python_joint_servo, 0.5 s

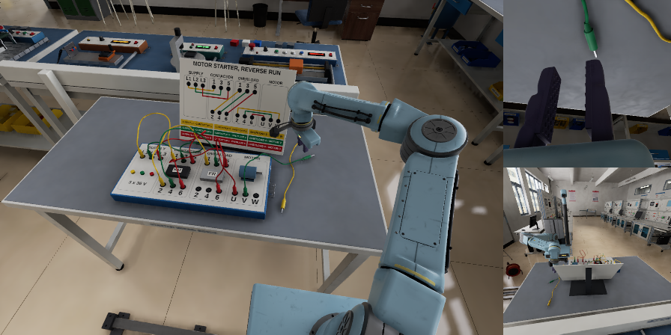R joints 25 73 81 88 133 -105 -27, 634 109 898, 8 -14 -99, 85 52 0, 24. Torso joints 496. Base. Head 8 50. Camera 17 196 1479, 64 9 -77, 14 -99 0
arm.servo_j([0.432, 1.267, 1.411, 1.541, 2.318, -1.824, -0.473])
arm.gripper.move(0.024)
torso.move(0.496)
base.move(0.000, 0.000, 0.000)
head.move(0.140, 0.871)

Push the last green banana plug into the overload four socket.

arm.servo_j([0.390, 1.344, 1.376, 1.481, 2.195, -1.807, -0.521])
